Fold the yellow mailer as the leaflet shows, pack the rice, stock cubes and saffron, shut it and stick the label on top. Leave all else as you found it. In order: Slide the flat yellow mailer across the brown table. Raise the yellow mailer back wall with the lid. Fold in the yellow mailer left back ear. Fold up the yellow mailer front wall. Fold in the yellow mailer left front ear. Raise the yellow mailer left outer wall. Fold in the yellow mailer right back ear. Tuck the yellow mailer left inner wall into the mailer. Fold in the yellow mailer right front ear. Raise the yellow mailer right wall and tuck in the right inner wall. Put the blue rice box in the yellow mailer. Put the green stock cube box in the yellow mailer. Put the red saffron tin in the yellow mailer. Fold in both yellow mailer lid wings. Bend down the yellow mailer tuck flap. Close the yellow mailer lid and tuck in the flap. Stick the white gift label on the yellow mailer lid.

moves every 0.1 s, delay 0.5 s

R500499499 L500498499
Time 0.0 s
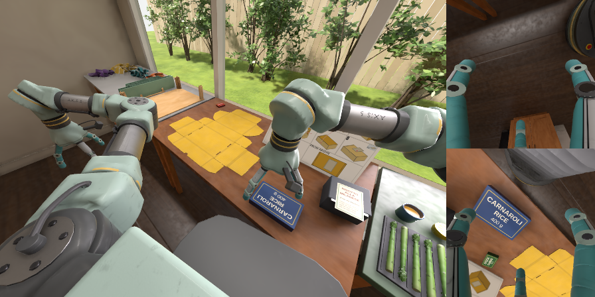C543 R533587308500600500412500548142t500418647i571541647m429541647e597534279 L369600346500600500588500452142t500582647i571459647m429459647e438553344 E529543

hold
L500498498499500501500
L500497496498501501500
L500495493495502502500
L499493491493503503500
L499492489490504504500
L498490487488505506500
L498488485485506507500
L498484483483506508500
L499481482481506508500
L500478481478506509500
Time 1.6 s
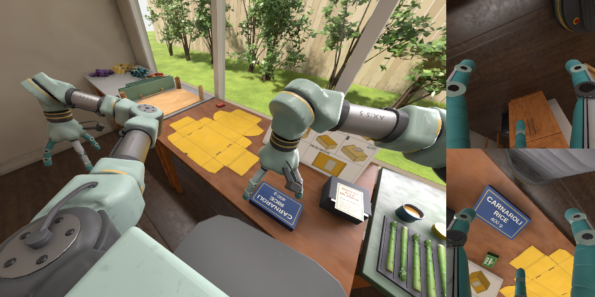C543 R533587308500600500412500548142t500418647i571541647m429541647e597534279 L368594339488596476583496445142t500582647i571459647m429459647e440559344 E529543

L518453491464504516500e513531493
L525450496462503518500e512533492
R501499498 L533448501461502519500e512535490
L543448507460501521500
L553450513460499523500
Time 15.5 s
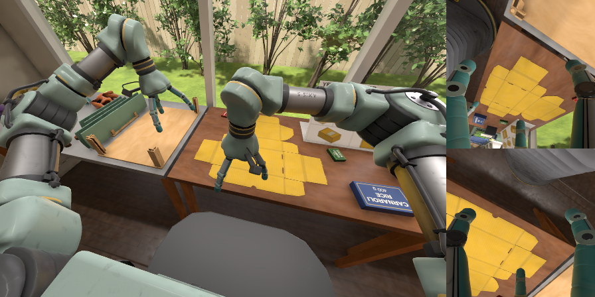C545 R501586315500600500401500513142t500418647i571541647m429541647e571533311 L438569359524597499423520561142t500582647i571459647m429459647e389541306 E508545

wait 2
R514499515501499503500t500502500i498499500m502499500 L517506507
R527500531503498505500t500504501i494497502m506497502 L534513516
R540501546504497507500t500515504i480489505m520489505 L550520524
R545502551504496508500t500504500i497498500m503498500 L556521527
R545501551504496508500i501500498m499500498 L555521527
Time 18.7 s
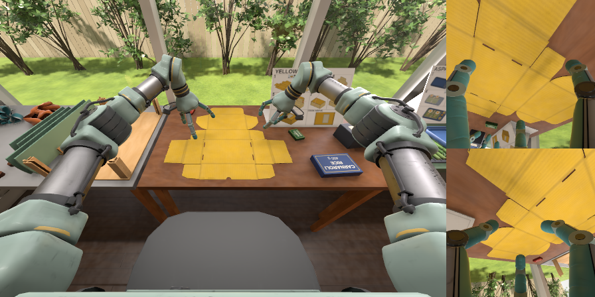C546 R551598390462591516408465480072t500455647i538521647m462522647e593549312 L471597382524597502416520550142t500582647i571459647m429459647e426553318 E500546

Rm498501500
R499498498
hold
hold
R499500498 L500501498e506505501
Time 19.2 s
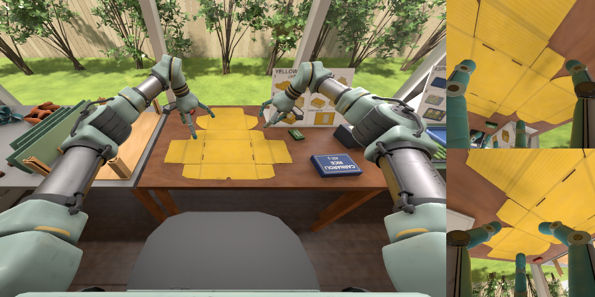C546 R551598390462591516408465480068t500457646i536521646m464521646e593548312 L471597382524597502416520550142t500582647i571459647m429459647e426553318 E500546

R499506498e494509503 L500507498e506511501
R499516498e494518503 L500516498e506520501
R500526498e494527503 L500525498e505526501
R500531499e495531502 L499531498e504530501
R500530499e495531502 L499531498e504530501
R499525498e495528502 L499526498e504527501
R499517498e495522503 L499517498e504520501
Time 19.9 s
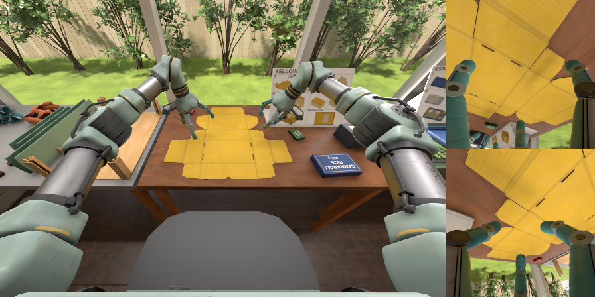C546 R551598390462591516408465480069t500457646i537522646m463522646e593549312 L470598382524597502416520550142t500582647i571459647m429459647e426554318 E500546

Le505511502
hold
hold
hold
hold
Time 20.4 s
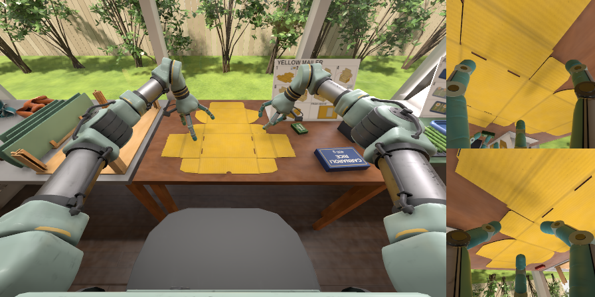C546 R551599390462591515408465480069t500457646i537522646m463522646e593549312 L470599382524597502416520550142t500582647i571459647m429459647e426555318 E500546

R499501498 L500501499
R497512499 L499511499
R496522500500499500500 L498521499
R496527500 L498526499
R496522500 L499522498
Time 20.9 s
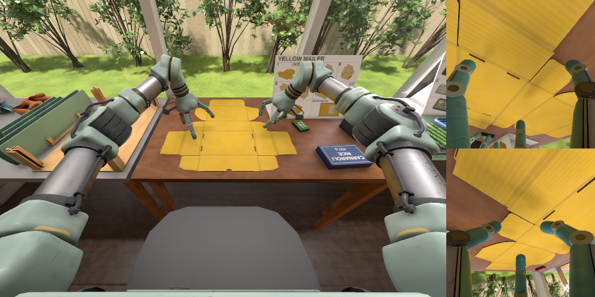C546 R551597390462591516408465480069t500457646i537522646m463522646e593548312 L470597382524597502416520550142t500582647i571459647m429459647e426554318 E500546

R494512496 L503512495
R492504491 L507505490
R491501482 L508500483
R493501474 L506500475
R496501467 L504500468500500500500
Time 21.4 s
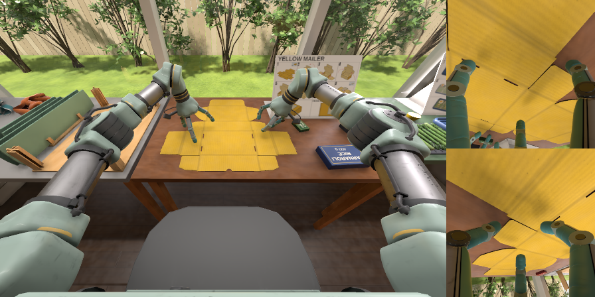C546 R550604390462591515408465480069t500457646i537522646m463522646e592552313 L470604382524597502416520550142t500582647i571459647m429459647e426557318 E500546

R498501463 L502500463
R499501459t500498501 L501499460t500498501
R500501456 L500499457
R500501453t500497501 L500499454
R500501451 L500500452
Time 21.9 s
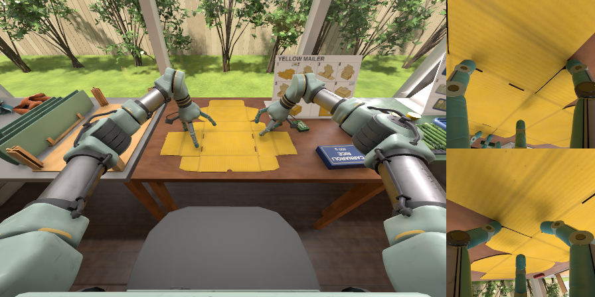C546 R548606385463591516408466479069t500458646i537522646m463522646e596554311 L472606377524597502416519550142t500583646i571459647m429459647e423561317 E500546

R500501451 L500500452e480516487
R500501452 L500500454e483517487
R500501455t500497500 L500500457t500498500e485515488
R500501458 L500500460
R500501463 L500500465
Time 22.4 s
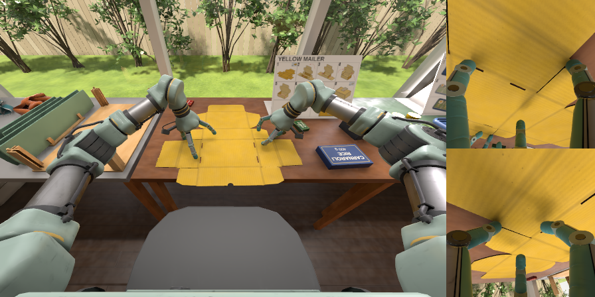C546 R548606370463591516408466479069t500458647i537522646m463522646e609556303 L473606361524597503416519550142t500582647i571459647m429459647e411567312 E500546

R501500469t500497501 L500498471t500498501
R502495482t500497501 L498494483
R501489492498499500500 L495488497500501500500
R488481492498495495500 L485483515501507501500t500500501
R471476485497491489500t500501500 L475481530503514502500t500501500
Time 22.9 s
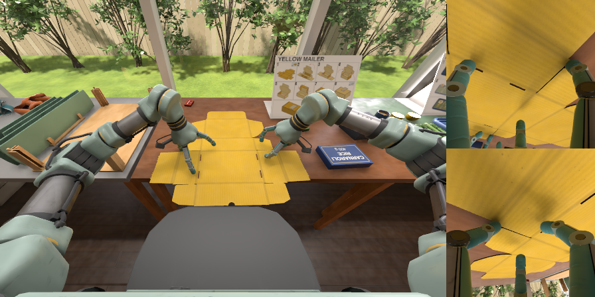C546 R548606352463591516408466479069t500457646i537522646m463522646e619557294 L473606344524597503416519551142t500582646i571459647m429459647e404572307 E500546

R453480475497487484500 L467481540505519502500
R442487469496485482500t500502499 L464482543506521502500t500501499
R438494465496484481500 L463484541507521500500
R436497463496484481500 L463486537506520498500
R437498462496485481500 L462492528505517492500
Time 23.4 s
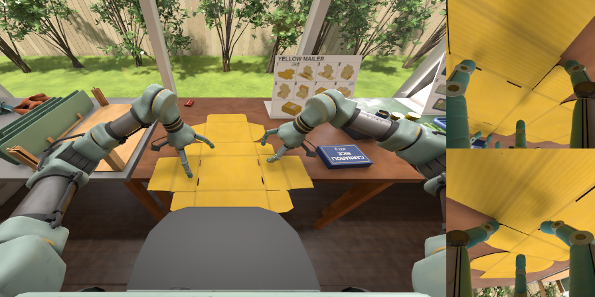C546 R545602345465593513408469476071t500455647i537522646m463522646e620554293 L469602342523597502419518555142t500581647i571459647m429459647e400569306 E500546

R438501464497486482500 L460497519504514486500
R447514469497490487500 L458502512503512481500
R458528475 L459504510502511479500
R475534484499498498500 L460504509502511479500
R489530491 L465503509502510481500
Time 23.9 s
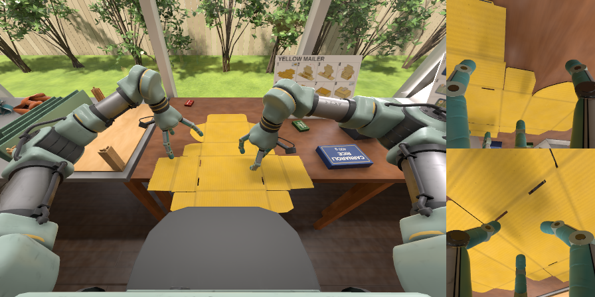C546 R522599332489599503410491458070t500457646i537522646m463522646e596544311 L455597358525597503438514577142t500582646i571459647m429459647e396559305 E500546

R498518497 L475501506502507486500
L487500503
hold
Ri501500501m500501501
Rt500501501
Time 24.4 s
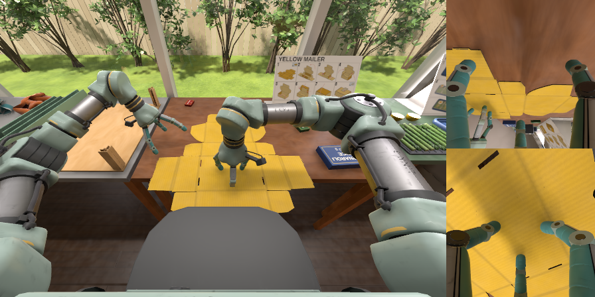C546 R507608322501600500413500450070t500457646i537522646m463522646e577547319 L440598363550587499457526586142t500582646i571459647m429459647e388563298 E500546

Ri501501502
Rm499501502
hold
L502498500
Rm499502501
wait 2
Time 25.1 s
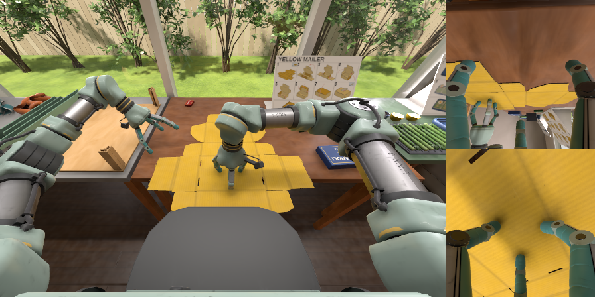C546 R507609323500600500413500450069t500457647i537521646m463521646e577548319 L436598365556583499461528588142t500582646i571459647m429459647e388564298 E500546

R502507498507500500500i502501501m498502501 L501500503
R502507496514500500500 L501501507
R502506495521500500500 L501502511
R502506495523500500500t500500499 L500502512
R502507495524500500500 L500502513
R502507496524500500500i502501502 L500502513500499500500
R502507496524500500500m497502501 L500502513
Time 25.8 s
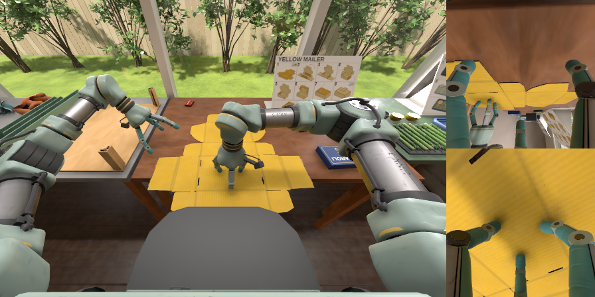C546 R507609323500600501413500450069t500457647i537521646m463521647e577548319 L436598365556583499461528588142t500582646i571459647m429459647e388564298 E500546

R502507497522500499500e477489504 L502502512
R502506499516500499500t500500501 L515501509
L530499506500501501500
R502506502504501500500 L542498504500502501500
Ri503502501m497503501 L547498503500503501500
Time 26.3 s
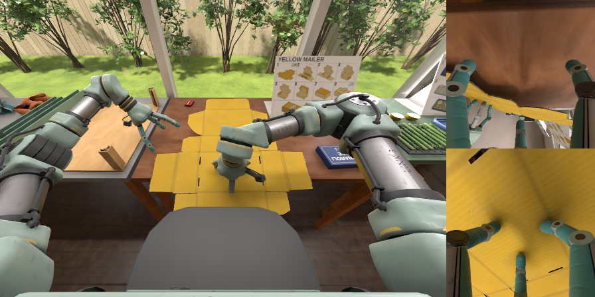C546 R507609322499594534413516453069t500457646i537521646m463521646e574544320 L436599371556583499461528588142t500582646i571459647m429459647e393562303 E500546

L547498502500503500500e524507512
L547499501500503500500
Rm497503501 L548498501500503500500
R501506504499500500500 L546498502500504500500
R501508506493500500500 L534495502500505500500m498499499
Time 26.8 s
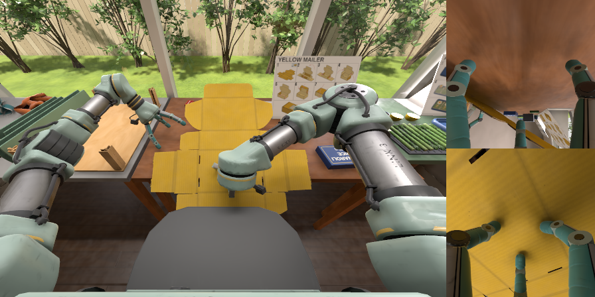C546 R507609321499587549414524456069t500457647i537521647m463521647e569540321 L445600374556583498462528588142t500582646i571459647m429459647e400562308 E500546

R501510508486500499500 L519493502500505500500
R502511509480500499500i504502501 L507492500500505500500
R502512509476500499500m497504501 L504492497501507500500
R502512508475500500500 L505493491500509500500
R502513508474499500500t500501501 L507494484500512501500
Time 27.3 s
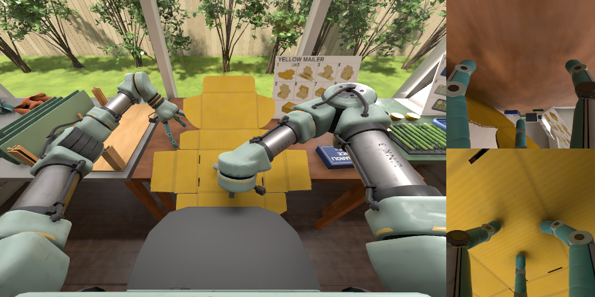C546 R507609321499587550413524456069t500457647i537521647m463521647e569540321 L463600375556583495466528590142t500582646i571459647m430459647e409564313 E500546

R502514506474499500500 L507496475501514505500
R502514505475499500500m497504502 L507498469503516508500
R501514503482499500500 L506499471504516512500m499498499
Rm497504503 L506499475505515515500
Ri505502502 L507498480507514516500m500497499
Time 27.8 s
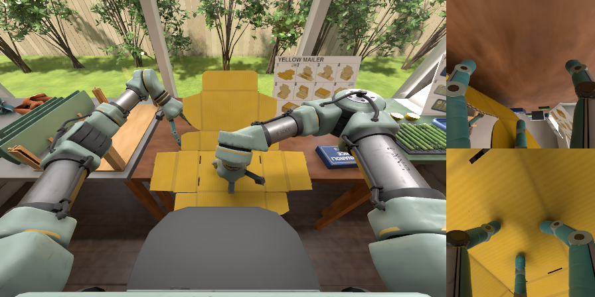C546 R507609322500597526413513452069t500457646i537521647m463521646e576544320 L466597374555583490475528593142t500582646i571459647m429460647e412561314 E500546

L508498482508514517500
L511498485508513517500m501496500
Rm496505502 L512499485509511518500m501495500
L511501481508508516500
L507504474508505514500m501496500
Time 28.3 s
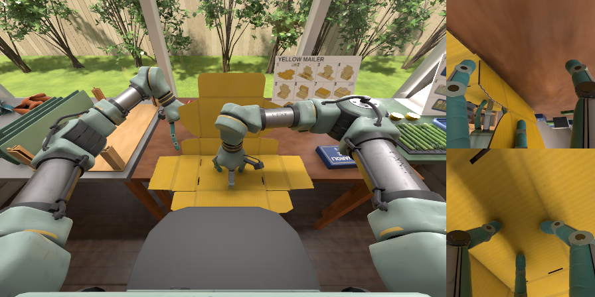C546 R507609323500600501413501450069t500457647i537522646m463521646e577547319 L468597363541590484491522597142t500582646i571459647m428461646e409557313 E500546

L504509470e492507496
L502514469m502501501e490513495
Rt500500499 L502514476m503501501e493514496
Rm495506501 L502510486501500503500e499509499
hold
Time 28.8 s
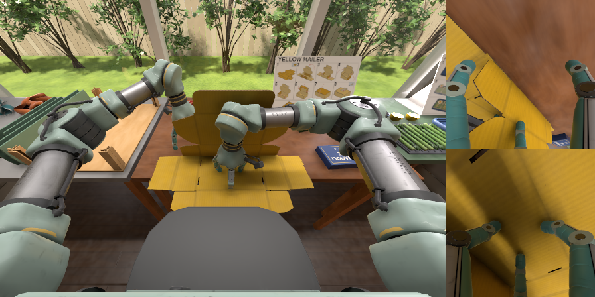C546 R507609323499600501413500450069t500457647i537521646m463521647e577547319 L471596358520597489502511599142t500582646i571459647m427456646e411552315 E500546

L501503499
Rm495507502 L497498510500497502500m503498501
Ri505503503 L492492523500492502500
Rt500500501 L484492531500486502500m504498501
Rm495508502 L477496532501482502500m505499501
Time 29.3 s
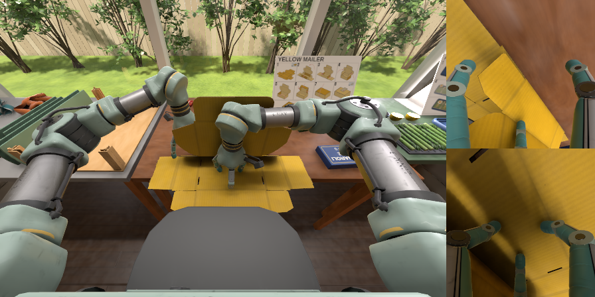C546 R507609323499600500413499450069t500457646i537521646m463520647e577547319 L472599348514599493502507600142t500582646i571459647m428459646e408555313 E500546

L468503527501480501500m504500501
Ri505503502 L461508522501480501500
Rm494507502 L455511516501481500500m499501500
L452513510501482500500m498501499
L450513506501483500500
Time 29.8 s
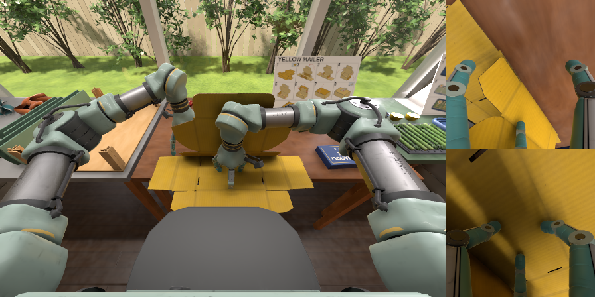C546 R506609323499600500414499450069t500457646i537522647m463521646e577547319 L469597354513599493493508599142t500582646i571459647m429458647e409553314 E500546

L452512503500484500500
L465509501500489500500m499500500
hold
Rm493508502 L494501500
Rt500499501
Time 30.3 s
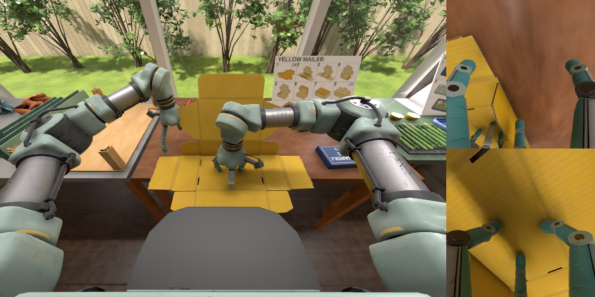C546 R506609323499600500413499450069t500458647i537522647m463521647e577547319 L455600362514599497469507595142t500582646i571459647m431459647e402554310 E500546

Rm493508501
hold
Rt500498500m493508501
Rm493508501
L500500500
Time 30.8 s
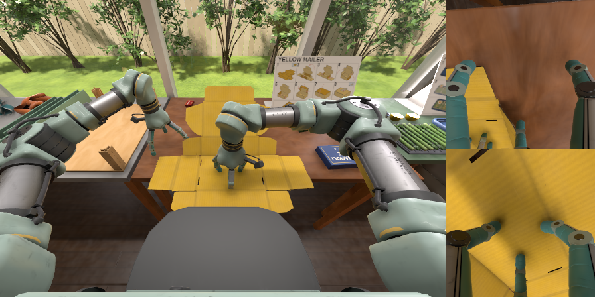C546 R507609323499600500413499450069t500457647i537522647m463521647e577547319 L442604363514599499456507589142t500582646i571459647m429459646e395557305 E500546

hold
hold
L502496483500496502500t500497501i497502501m503502501
L505491466500492503500t500491503i488507504m512507504
Ri506503501 L511488455500491504500t500495500i496502500m504502500
L519487455500493503500t500493502i491505503m510504503
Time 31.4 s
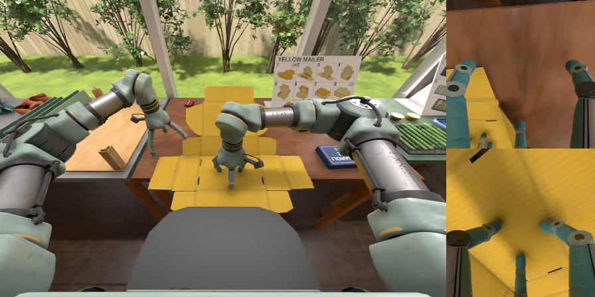C546 R507609323499600500414500450070t500457647i537521647m463522646e577547319 L442604363514599499456507589142t500582646i571459647m429459647e395557306 E500546

L528489462t500484502i479512503m521510503e501505500
R502513498 L535489469t500479503i473516503m527514503
Rm493508502 L541491477499499500500t500473501i465520499m535519498
L544492482499497501500t500479498i474515495m526513495
Rt500498501 L542496485499491502500t500482495i481511492m518509492
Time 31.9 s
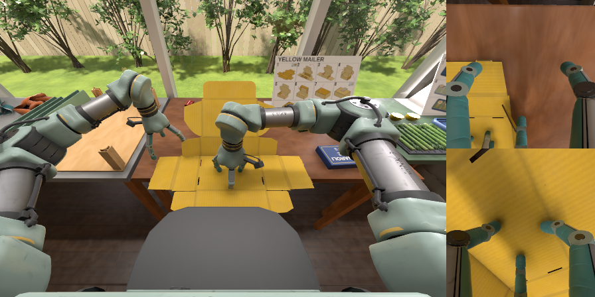C546 R507609323499600500414499450070t500457646i537521646m463521646e577547319 L443601353511599501449505586132t500575648i564463649m436465649e391557303 E500546

Ri505503503 L539499487499485504500t500504496i515491496m481488496
L536504491499482504500t500518498i528484499m464479497
L536509497499484504500t500500501i507496501m481489500
L535516506500490502500t500497500i502499500m487492498e533506516
Ri506503502 L533521514500495501500t500501499i504498499m490493497e532508514
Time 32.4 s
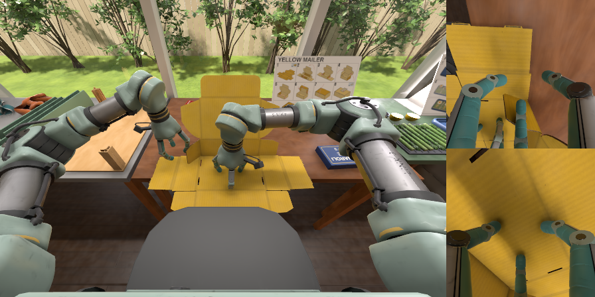C546 R507609323499600500413500450070t500457646i537522646m463522646e577547319 L459598342509600501444504583046t500541649i523487647m478488647e396558306 E500546

L523518513t500516499i516491500m481488497e521504509
Rt500497500 Lt500517500i516491500m480488497e513504505
Lt500511500m485492498
hold
L500500500m500501501
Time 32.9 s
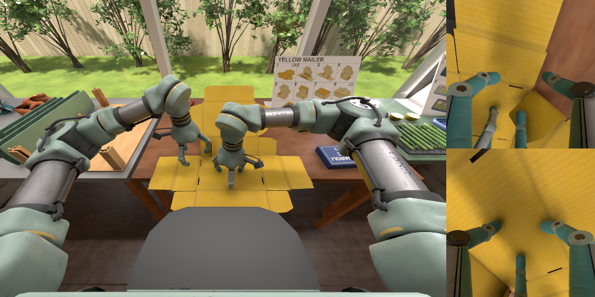C546 R507609323499600500414500450070t500457647i537522646m463522647e577547319 L473602342505600501429502571082t500546647i539478647m452472645e409560313 E500546

Lm505504503
Rm493507502 Lm507505504
Lm509506504
Rt500497501 Lm509506503
R502513498500500499500 L498498499t500499500i498501500m503503502
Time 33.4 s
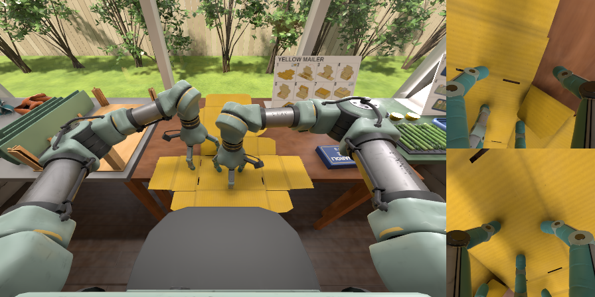C546 R506609323499600500414499450070t500457646i537522646m463522647e577547319 L476604344505600502429502570120t500563647i554469647m432460642e412561314 E500546

L492489494m502502501
L484479489t500498500i496502500
L475471489m502502501
R505512498t500495501i509504502m490508501 L471470490t500494500i496502500m502503501
R520504501t500494501 L482472483t500493500i496502500m502503501
R539495504i510505502m489509501 L499475472500499501500t500498500i493504500m511508503
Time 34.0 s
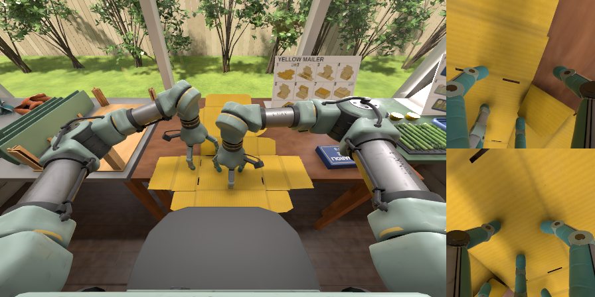C546 R506609323499600500414499450070t500457647i537522646m463522647e577547319 L477604344505600502429503571116t500563647i554469647m438464646e411561314 E500546

R555486507t500494501 L517482466503495501500t500500501i493504500m511508503
R560478507t500500499i508500501m496501500 L528489466507491502500t500499501i492505500m511507502
R544478504t500502499i498498499m503495499 L531496469510487502500t500503500i498501500m499500499e520499510
R524486501t500503499i494497498m507493499 L531501471511485501500t500495499i496502500m504502498e524493511
Ri493497498m507493499 L530503474511484501500t500492499i496503500m506503498e528490513
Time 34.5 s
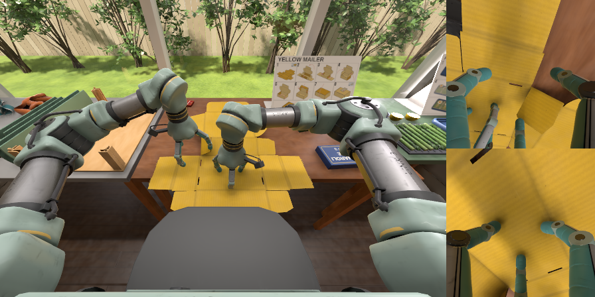C546 R507609323499600500414499450072t500456647i536524647m462524647e578547319 L469595340505600502429503571110t500557647i549471647m436462646e404555311 E500546

L529504476510485500500t500490499m508505499e531488512
L521503483507489500500t500491500i497502500m510506500
L512499490t500496500m511506500
Lt500496500m505503500
L500500498500499500500t500497500m504502500
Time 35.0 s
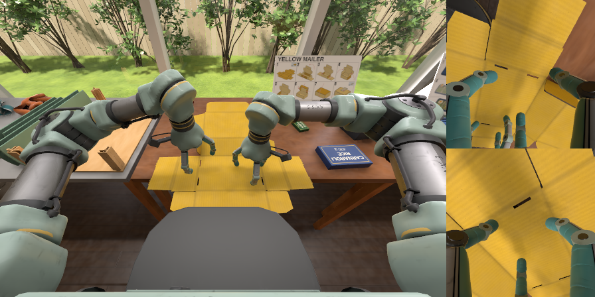C546 R526604325499600500414499450081t500454647i542524647m457526647e595542312 L478592326502599513420494560093t500556647i541476647m447470647e411552314 E500546

Lt500496500i494503499m505503500
Lt500491499i487507497m512507498
L500499499t500499500i501499500m502501500
Lt500502500
Li507496501
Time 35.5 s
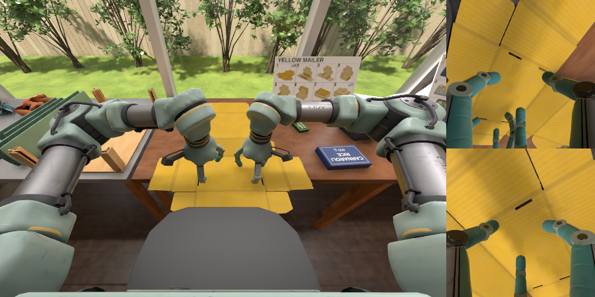C546 R526604325500600500414500450076t500454647i540523646m460523647e595542312 L485593321500598521413489549074t500546647i538478647m460477647e417550317 E500546

R500499500 L499499498
hold
hold
hold
B499500500
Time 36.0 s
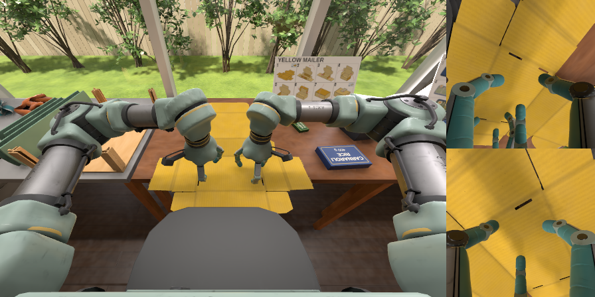C546 R526604325500600500414500450076t500454647i540523646m460523647e595542312 L485593321500598521413490548067t500542646i535479647m464479646e417550317 E500546

B491498500
L500499499 B476495500
B460492500
B449490500
B445490500
B450491500
